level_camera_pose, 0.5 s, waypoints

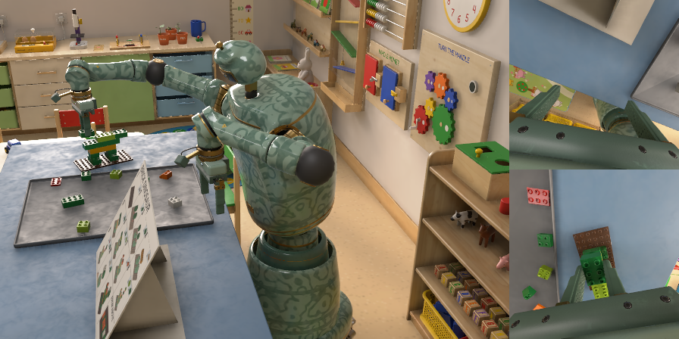R -595 763 1934, 1 100 -1, -53 2 85, 31. L -114 729 1361, 0 100 0, -39 0 92, 110. Base. Camera 893, 0 43 90, 100 0 0
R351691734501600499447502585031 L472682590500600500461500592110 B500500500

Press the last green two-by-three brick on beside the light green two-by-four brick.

R352694734500600499447501585000
